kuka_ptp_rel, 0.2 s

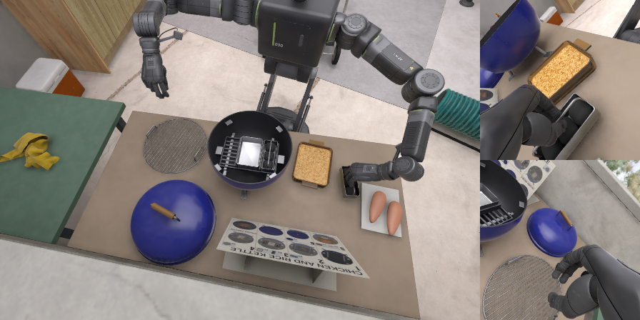R joints 116 75 -95 100 96 -68 4, 495 -370 302, -1 0 -100, 93 38 -1, 21, tips 15 29 124, 24 64 125, 6 65 126, -10 40 66, -21 39 59. L joints 79 65 -89 64 128 -78 -101, 464 430 60, 1 0 -100, 1 100 0, 0, tips 16 -50 121, 16 -57 126, 4 -49 124, -12 -48 121, -28 -50 109. Torso joints 244. Base. Camera 979 159 973, -41 -20 -89, -37 93 -3

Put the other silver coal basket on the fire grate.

L: PTP_REL {A1 2.83, A2 -0.02, A3 1.22, A4 3.56, A5 -1.47, A6 -1.01, A7 5.37}
